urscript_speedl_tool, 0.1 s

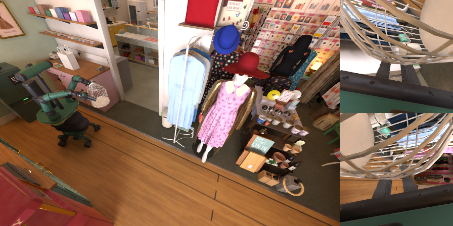R -910 1049 1250, 87 48 10, 47 -88 7, 22. L -921 1049 1501, 88 48 -2, -48 88 3, 23. Base. Camera 1675, 4 70 71, 100 -5 0

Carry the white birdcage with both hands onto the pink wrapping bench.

speedl(in_tool([0.006, 0.001, 0.001, 0.00, 0.00, 0.00]), a=5) # right
rq_move(203) # right
speedl(in_tool([-0.006, 0.001, 0.001, 0.00, 0.00, 0.00]), a=5) # left
rq_move(204) # left
set_base([-0.006, 0.007, 0.02])
